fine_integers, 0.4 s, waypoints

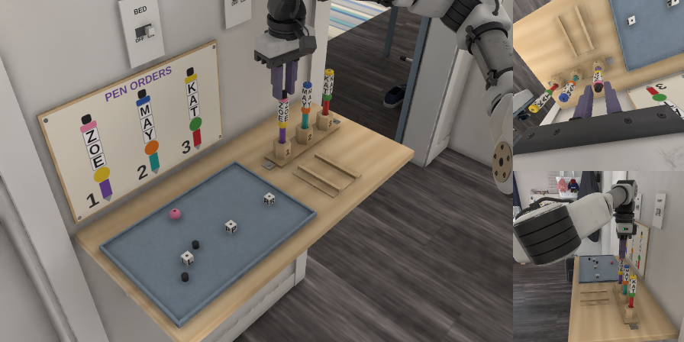R 701 38 173, 0 0 -100, 17 98 0, 21. Camera 170 684 670, 52 -56 -65, -73 -68 -1
70124,3771,17310,-2741,-31275,-15,2115

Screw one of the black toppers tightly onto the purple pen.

70058,3734,17291,11801,-29081,-13,2115
